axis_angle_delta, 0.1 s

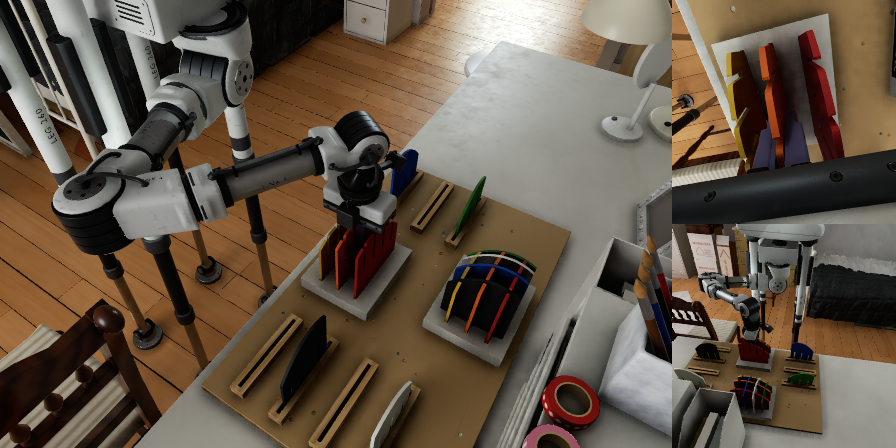R 573 -68 111, 0 4 -100, 100 -5 0, 4. Base. Camera 828 -585 773, -34 59 -73, 86 51 1

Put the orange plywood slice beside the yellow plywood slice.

position: 0.0 0.1 -1.1; rotation: -1.00 0.06 -0.04 2.5; gripper: 0.0
base: 0.0 0.0 0.0
